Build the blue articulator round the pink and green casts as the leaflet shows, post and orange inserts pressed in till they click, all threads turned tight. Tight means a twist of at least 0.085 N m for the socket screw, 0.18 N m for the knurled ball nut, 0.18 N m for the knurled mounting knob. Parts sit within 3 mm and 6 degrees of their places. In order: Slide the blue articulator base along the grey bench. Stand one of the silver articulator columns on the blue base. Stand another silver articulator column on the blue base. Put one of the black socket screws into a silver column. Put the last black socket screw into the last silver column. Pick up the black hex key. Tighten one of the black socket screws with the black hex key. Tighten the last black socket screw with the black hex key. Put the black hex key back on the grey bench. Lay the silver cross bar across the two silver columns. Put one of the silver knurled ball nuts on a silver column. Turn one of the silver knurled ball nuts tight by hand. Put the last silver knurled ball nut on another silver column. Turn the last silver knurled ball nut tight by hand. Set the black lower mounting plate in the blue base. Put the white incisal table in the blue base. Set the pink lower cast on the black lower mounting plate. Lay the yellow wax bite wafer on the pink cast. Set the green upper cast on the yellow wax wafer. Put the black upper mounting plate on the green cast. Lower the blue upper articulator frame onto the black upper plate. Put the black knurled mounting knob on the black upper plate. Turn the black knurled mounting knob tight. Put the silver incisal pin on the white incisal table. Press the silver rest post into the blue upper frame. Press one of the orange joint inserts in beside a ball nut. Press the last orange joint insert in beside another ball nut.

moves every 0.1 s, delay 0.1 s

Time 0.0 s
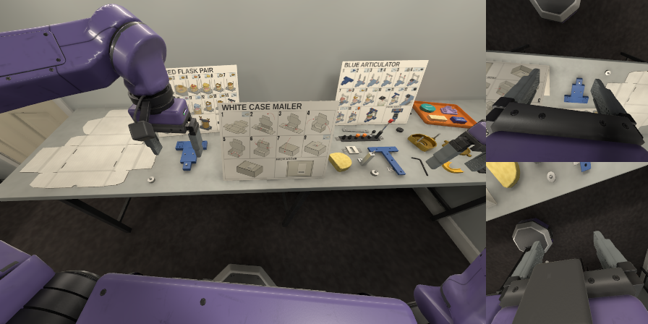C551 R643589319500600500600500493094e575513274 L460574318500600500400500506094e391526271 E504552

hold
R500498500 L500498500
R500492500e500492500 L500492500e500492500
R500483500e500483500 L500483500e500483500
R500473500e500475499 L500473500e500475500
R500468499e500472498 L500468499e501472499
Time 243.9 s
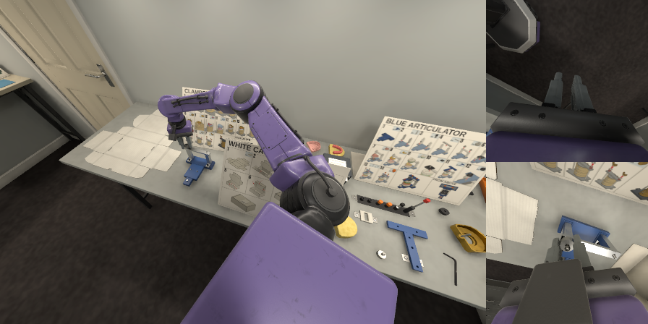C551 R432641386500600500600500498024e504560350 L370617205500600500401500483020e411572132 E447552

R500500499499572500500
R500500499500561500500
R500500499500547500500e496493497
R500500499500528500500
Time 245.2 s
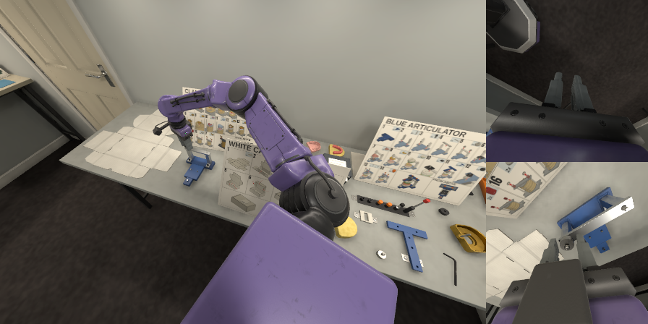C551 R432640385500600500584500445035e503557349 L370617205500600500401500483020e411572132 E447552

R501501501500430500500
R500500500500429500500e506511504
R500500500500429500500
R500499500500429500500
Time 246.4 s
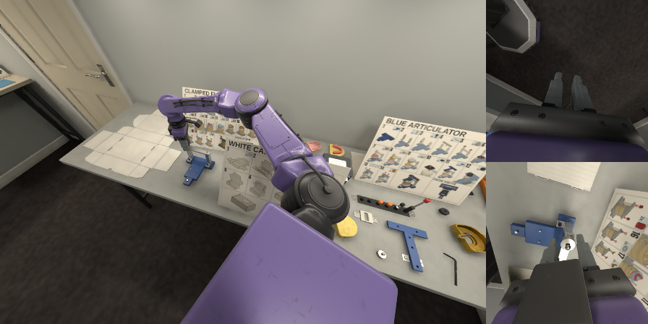C551 R432640385500600499469501595035e507567352 L370617205500600500401500483020e411572132 E447552

R500500500500429501500
R500500500500430500500
R500500500501429500500e503510502
R500500500500429500500
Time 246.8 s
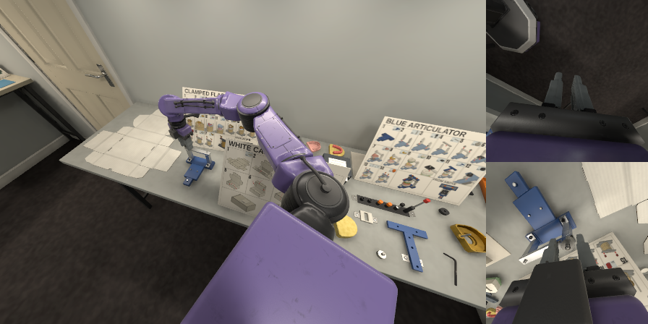C551 R432640385500600500409500541035e508570353 L370617205500600500401500483020e411572132 E447552

R501500500500429500500
R501500501500429500500
R501500500500429500500e503508500
R500500500500429501500
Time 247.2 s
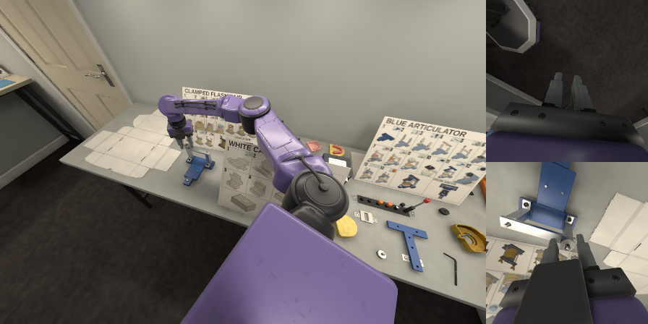C551 R433640385501600500404500470035e509572353 L370617205500600500401500483020e411572132 E447552

R500500500500432500500
R500500500500442500500e501507500
R500500500500455500500
R499500500500473500500
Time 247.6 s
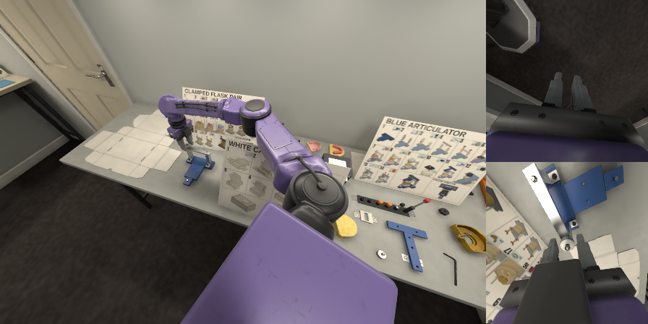C551 R433640385500600500460500408035e509575353 L370617205500600500401500483020e411572132 E447552

R499499500500489500465
R500500500500507500500
R500500499500523500500
R500500499500542500500e500497500
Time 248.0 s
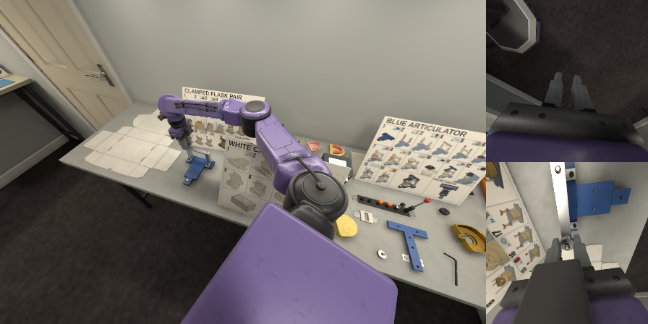C551 R432640385500600500471500404025e509575353 L370616205500600500401500483020e411572132 E447552

R500500499500557500500
R500500499500566500500
R500500500500570500500e500493499
R500500500500571500500
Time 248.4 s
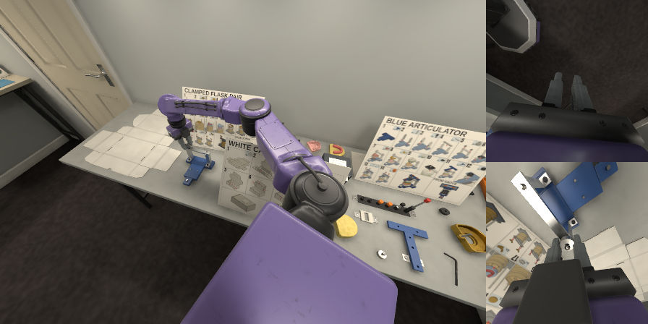C551 R432640385500600500419500441025e509573353 L370616205500600500401500483020e411572132 E447552

R500500500500571500500
R500500500500571500500e498494500
R500500500500571500500
R500500500500571500500
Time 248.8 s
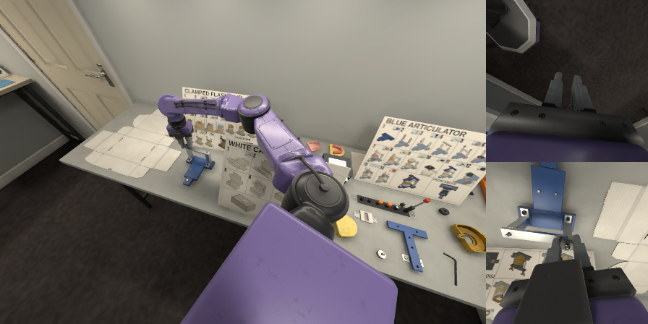C551 R432640385500600500402500519025e508571353 L370617205500600500401500483020e411572132 E447552

R500500500500571500500
R500500500500571500500e498492499
R500500500500571500500
R501500499500571500500
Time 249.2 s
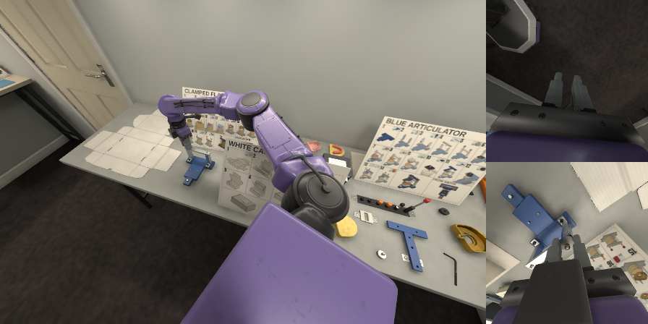C551 R432640385500600500440500580025e508568353 L370617205500600500401500483020e411572132 E447552

R501500499500571500500e497491499
R500500499500571500500
R500500499500571500500
R500500499499571500500e496491497
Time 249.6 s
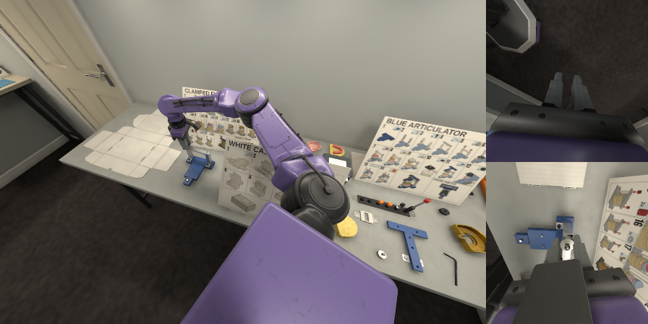C551 R432640385500600500528500596025e507564352 L370617205500600500401500483020e411572132 E447552

R500500499499571500500
R500500499499571500500e497494498
R500500499500570500500
R500500499500571500500
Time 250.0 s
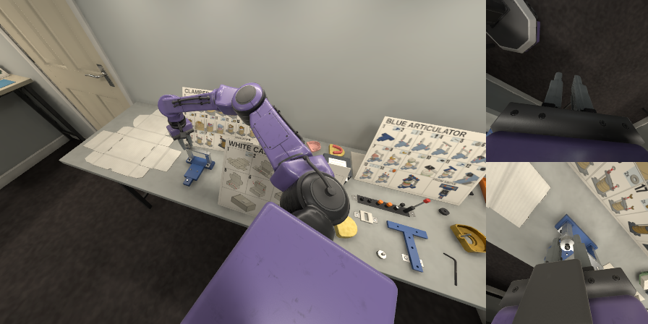C551 R432641385500600500590500544025e505562351 L370617205500600500401500483020e411572132 E447552

R500500499500571500500
R500500499499571500500e493491496
R500500499500569500500
R500500499500559500500
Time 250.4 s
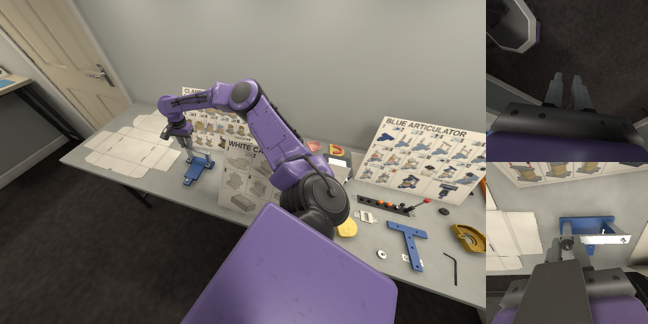C551 R432641385500600500593500464025e503558349 L370617205500600500401500483020e411572132 E447552

R500500499500545500500
R500500499500527500500
hold
hold
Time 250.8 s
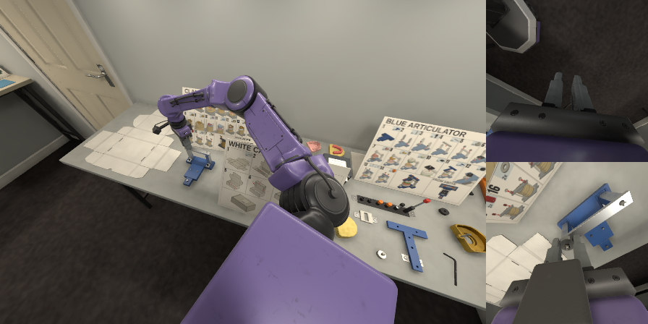C551 R432641385500600500564500423025e502556348 L370617205500600500401500483020e411572132 E447552

hold
hold
R500500499500488500510e504505503
R500500499500476500500
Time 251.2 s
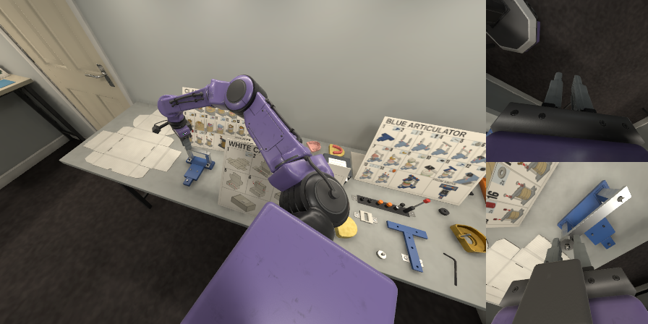C551 R432641385500600500563500422027e502556348 L370617205500600500401500483020e411572132 E447552

R500500500500457500500
R500500500500443500500
R501500501500433500500e508510505
R501500501500430500500
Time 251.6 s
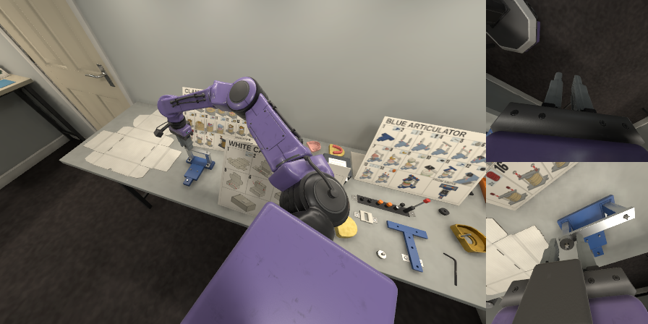C551 R432641385500600500593500462035e504558350 L370617205500600500401500483020e411572132 E447552

R500500500500429500500
R500500500500429500500e505513505
R500500500500429500500
R501500500500429500500
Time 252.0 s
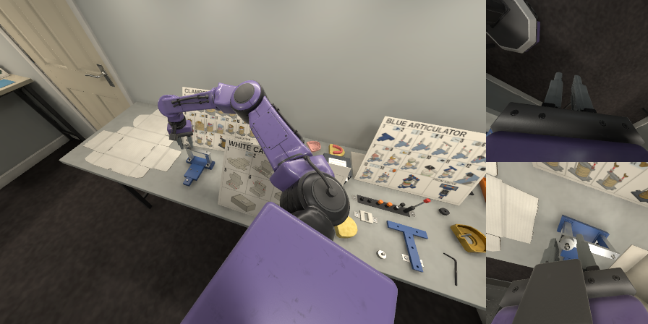C551 R432641385500600500590500543035e506562351 L370617205500600500401500483020e411572132 E447552

R501500500500430500500
R500500500500429500500e504509502
R500500500500429500500
R500500500500429500500e504511502
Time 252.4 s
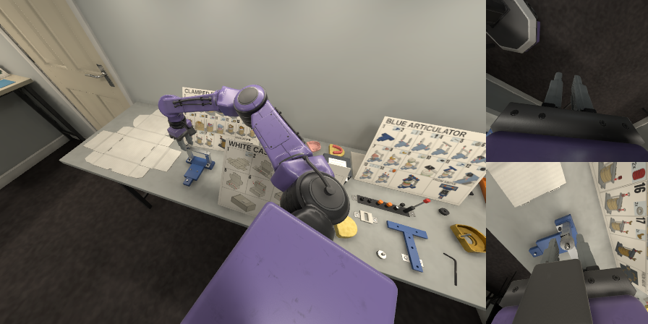C551 R432641385500600500530500595035e507565352 L370617205500600500401500483020e411572132 E447552

R500500500500430500500
R500500500501429500500
R500500500500429500500e503510501
R500500500500429500500
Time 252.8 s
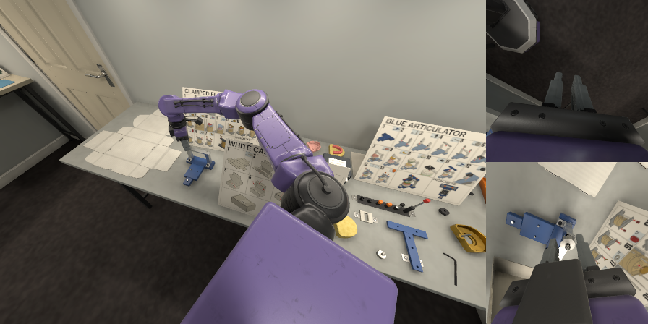C551 R432641385500600500450500587035e508568353 L370617205500600500401500483020e411572132 E447552

R500500500500430500500
R500500501500429500500e503509501
R500500500500429500500
R500500500500429500500
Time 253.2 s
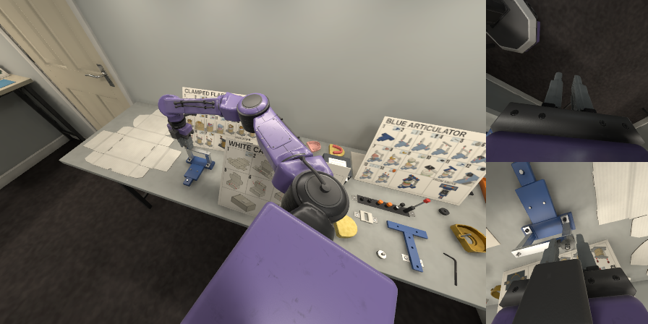C551 R432641385500600499402501521035e508572353 L370617205500600500401500483020e411572132 E447552

R500500500500429501500e503509501 Le500500499
R500500500500429501500
R500500500500429501500
R500500500501431500500e502508500
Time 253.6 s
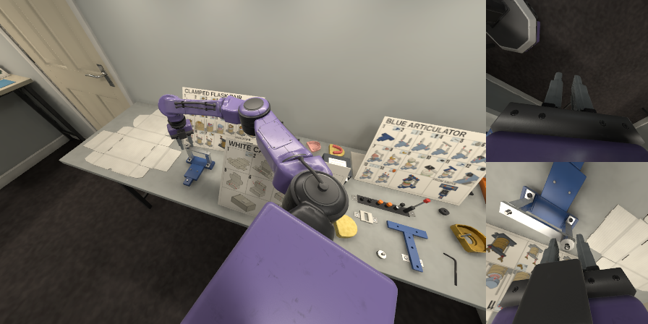C551 R432641385500600499418500442035e509574353 L370617205500600500401500483020e411572132 E447552

R500500500500442500500
R500500500500455500500
R500500500500473500500
R500500500500489500465
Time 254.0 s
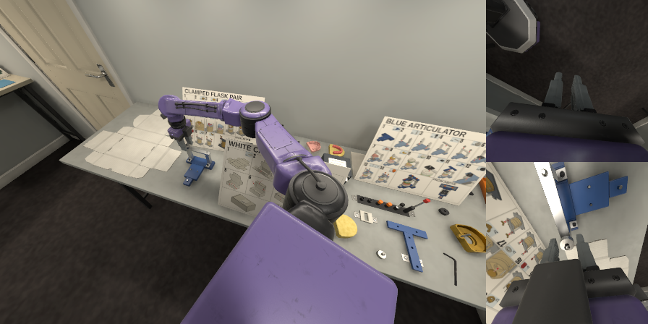C551 R432641385500600500470500405035e509576353 L370617205500600500401500483020e411572132 E447552

R501500500500507500500
R500500499500523500500
R500500499500542500500e500498500
R500500499500557500500
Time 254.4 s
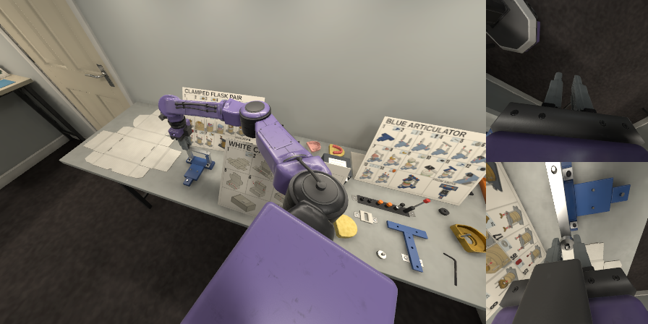C551 R432641385500600500462500407025e509575353 L370617205500600500401500483020e411572132 E447552

R500500499500567500500
R500500499500570500500
R500500499500571500500e498493500
R500500499500571500500
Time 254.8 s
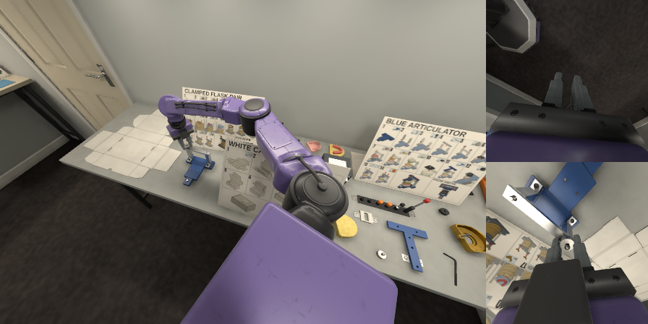C551 R432641385500600500409500459025e509573353 L370617205500600500401500483020e411572132 E447552

R500500499500571500500
R500500499500571500500e500492499
R500500499500571500500
R500500499500571500500
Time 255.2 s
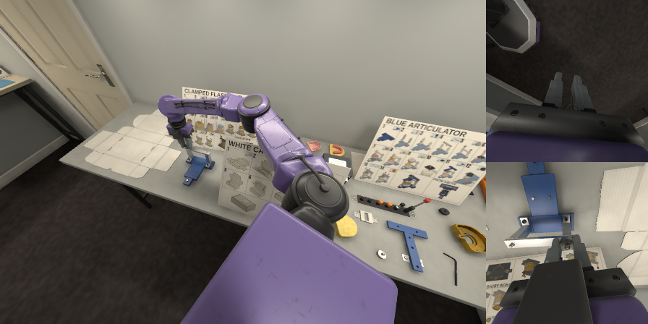C551 R432641385500600500404500530025e508570353 L370617205500600500401500483020e411572132 E447552

R500500499500571500500e499493499
R500500499500571500500
R500500499500571500500
R500500499500571500500
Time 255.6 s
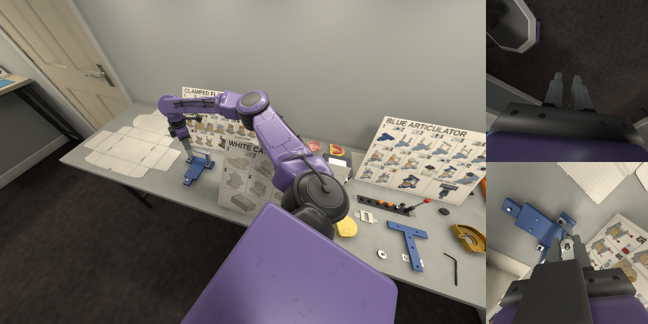C551 R432641385500600500457500590025e508568353 L370617205500600500401500483020e411572132 E447552

R500500499500571500500e498492498
R500500499500571500500
R500500499499571500500
R500500499500570500500e497491497
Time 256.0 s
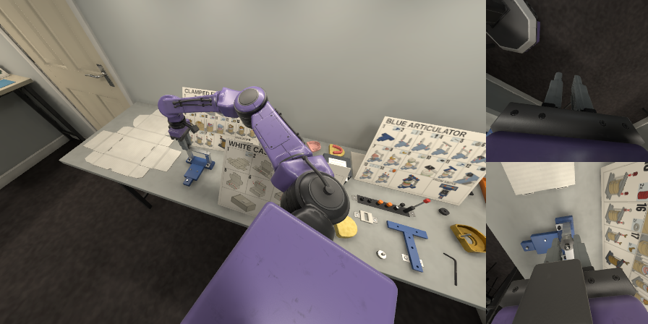C551 R432641385500600500547500588025e506564352 L370617205500600500401500483020e411572132 E447552

R500500499500570500500
R500500499500571500500
R500500499500571500500e496492497
R500500499500571500500
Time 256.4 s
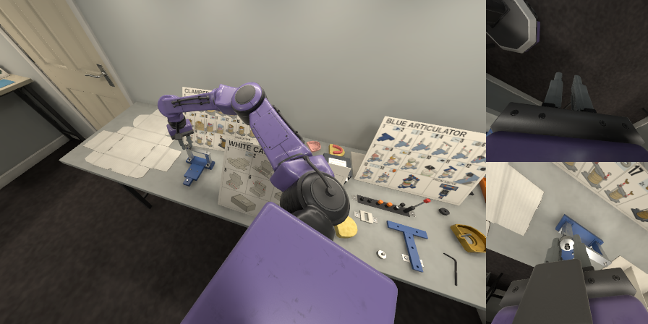C551 R432641385500600500597500525025e504561350 L370617205500600500401500483020e411572132 E447552

R500500499500571500500
R500500499500569500500
R500500499500559500500
R500500499500545500500
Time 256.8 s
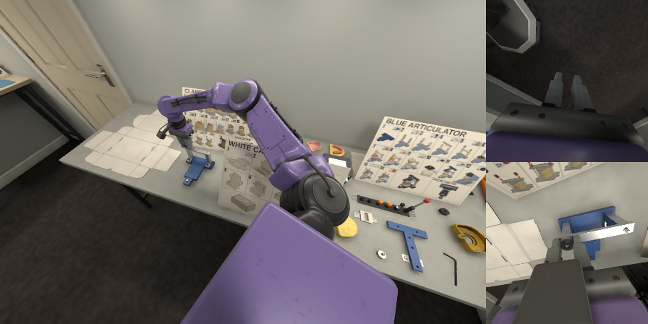C551 R432641385500600500584500446025e502557349 L370617205500600500401500483020e411572132 E447552

R500500499500527500500e499498499
hold
hold
hold
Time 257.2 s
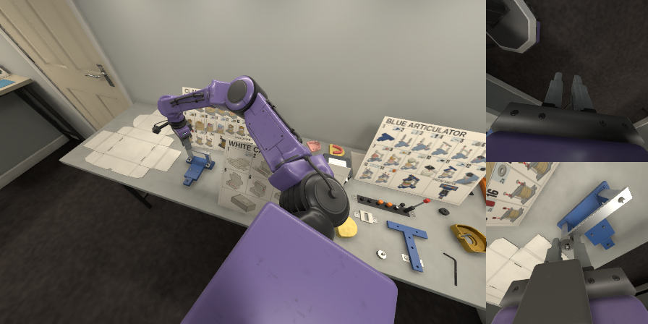C551 R432641385500600500563500423025e502557348 L370617205500600500401500483020e411572132 E447552

hold
R500500499500489500510
R500500499500476500500
R500500500500457500500
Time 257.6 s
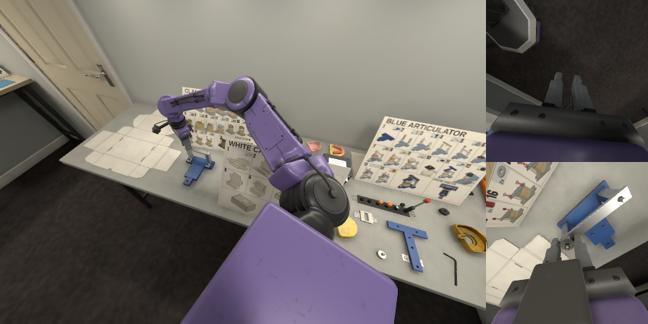C551 R432641385501600500565500424035e502557349 L370617205500600500401500483020e411572132 E447552

R501500501500443500500
R501500501500434500500e509512506
R501500501500430500500
R500500500500429500500
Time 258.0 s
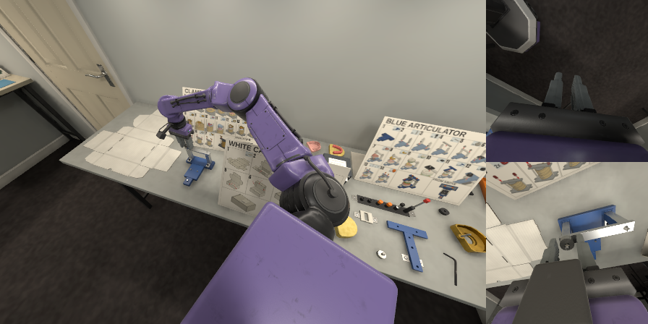C551 R432641385500600500598500482035e505560350 L370617205500600500401500483020e411572132 E447552

R500500500500429500500
R500500500500429500500e505509503
R500500500500429500500
R500500500500429500500e506511503
